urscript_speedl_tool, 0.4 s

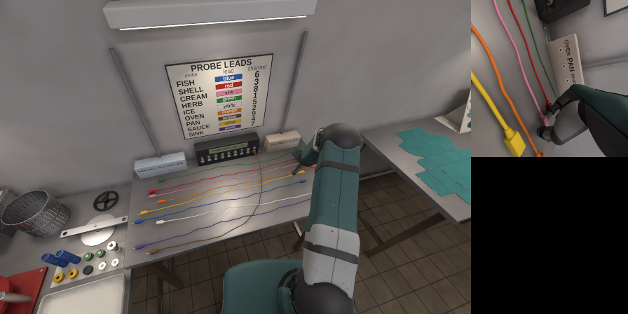R 372 797 680, 50 85 16, -33 1 95, 9, tips 15 29 125, 15 62 125, 6 43 74. Base. Head 0 48. Camera 1661, 0 74 67, 100 0 0

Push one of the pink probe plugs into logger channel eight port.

speedl(in_tool([0.000, 0.000, 0.000, 0.00, 0.00, 0.00]), a=5)
rq_move(255)
set_thumb([0.000, 0.022, 0.001])
set_index([0.003, -0.025, 0.001])
set_middle([0.000, 0.000, 0.000])
set_base([0.000, 0.000, 0.000])
set_head([0.00, 0.00])
